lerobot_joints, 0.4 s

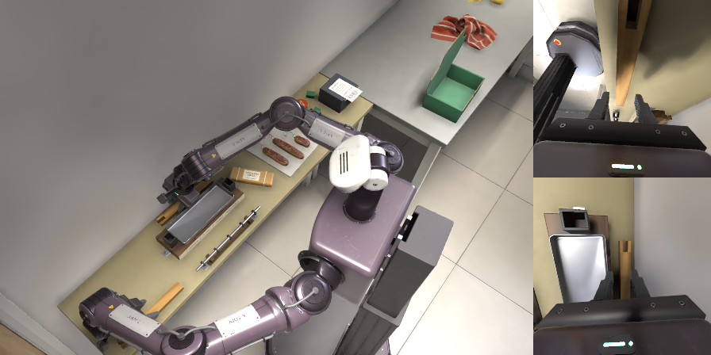R joints 109 -6 -125 65 -51 17 -97, 617 70 888, 29 11 -95, 96 -11 28, 32. L joints 108 61 -132 71 -67 51 1, 483 391 857, -9 -57 -82, 99 -16 0, 46. Torso joints 664. Base. Camera -26 623 2230, 27 -49 -83, -86 -51 2
{"right_j1.pos": 109.0, "right_j2.pos": -6.0, "right_j3.pos": -125.0, "right_j4.pos": 65.3, "right_j5.pos": -51.4, "right_j6.pos": 17.3, "right_j7.pos": -96.8, "right_grip.pos": 29, "left_j1.pos": 108.0, "left_j2.pos": 61.2, "left_j3.pos": -131.8, "left_j4.pos": 70.8, "left_j5.pos": -67.3, "left_j6.pos": 51.2, "left_j7.pos": 0.8, "left_grip.pos": 42, "t1.pos": 663.9, "forward.pos": 0.0, "left.pos": 0.0, "turn_left.pos": 0.0}

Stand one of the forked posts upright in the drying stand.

{"right_j1.pos": 102.8, "right_j2.pos": -7.6, "right_j3.pos": -124.4, "right_j4.pos": 58.1, "right_j5.pos": -51.5, "right_j6.pos": 14.3, "right_j7.pos": -96.8, "right_grip.pos": 29, "left_j1.pos": 108.1, "left_j2.pos": 61.3, "left_j3.pos": -131.8, "left_j4.pos": 70.9, "left_j5.pos": -67.4, "left_j6.pos": 51.2, "left_j7.pos": 0.7, "left_grip.pos": 42, "t1.pos": 664.0, "forward.pos": 0.0, "left.pos": 0.0, "turn_left.pos": 0.0}
